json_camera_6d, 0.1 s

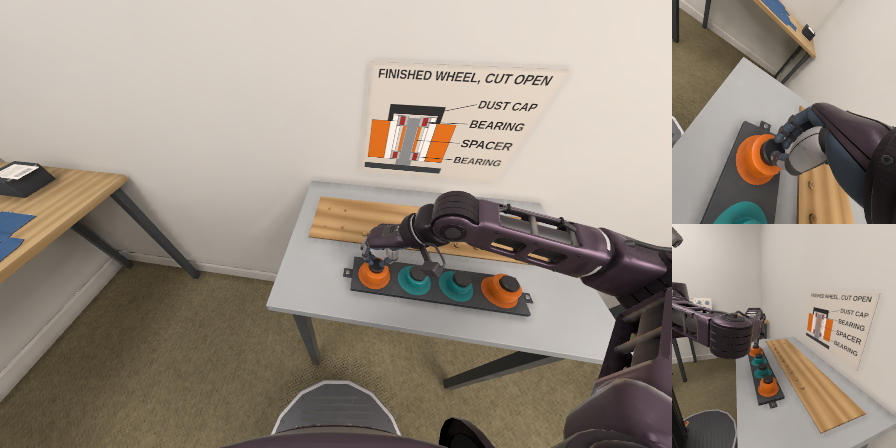R 92 83 500, 1 66 75, -90 -32 29, 11, tips 13 28 103, 20 52 104, 5 52 104, -8 34 55, -18 33 50. Base. Camera 1362, 0 -66 -75
{"arm": {"position": [0.092, 0.083, 0.500], "rotation": [-0.428, 0.678, -0.598, -0.904, -0.317, 0.288], "gripper": 0.011, "thumb": [0.013, 0.028, 0.103], "index": [0.020, 0.052, 0.104], "middle": [0.005, 0.052, 0.104], "ring": [-0.008, 0.034, 0.055], "little": [-0.018, 0.033, 0.050]}, "base": [0.000, 0.000, 0.000]}

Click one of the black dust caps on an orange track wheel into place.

{"arm": {"position": [0.092, 0.088, 0.504], "rotation": [-0.428, 0.678, -0.598, -0.904, -0.317, 0.287], "gripper": 0.000, "thumb": [0.014, 0.036, 0.101], "index": [0.019, 0.048, 0.103], "middle": [0.005, 0.048, 0.103], "ring": [-0.008, 0.034, 0.053], "little": [-0.017, 0.033, 0.048]}, "base": [0.000, 0.000, 0.000]}
